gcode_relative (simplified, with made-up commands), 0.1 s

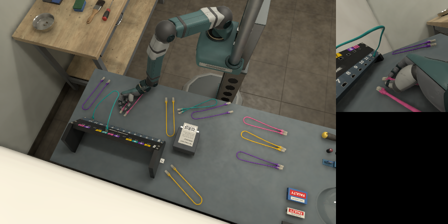R 484 515 854, 6 93 -36, 100 -6 0, 2, tips 16 34 123, 16 58 124, 7 44 64. Base. Camera 13 930 2090, 16 -35 -93, -95 -29 -5

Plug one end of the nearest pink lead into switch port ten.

G91 G1 X3.6 Y4.6 Z6.6 A-1.5 B-0.3 C0.5 S0.0
M100 (thumb) -0.1 -2.0 1.0
M100 (index) -1.0 1.0 1.0
